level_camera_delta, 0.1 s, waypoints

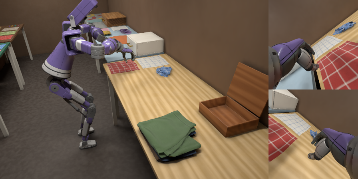R -78 667 1720, 15 99 7, 89 -17 43, 40, tips 15 19 124, 21 74 126, 4 74 126, -12 75 122. L -185 683 2040, 37 93 7, -91 38 -17, 40, tips 15 -19 124, 21 -75 125, 4 -75 125, -13 -75 121. Base. Camera 820, -3 49 87, 100 5 0

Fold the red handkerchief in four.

R500501500500499500500t500501500i500500500m500500500r500499500 L500499501500500500501t500500500i500499500r501499500 B502508498
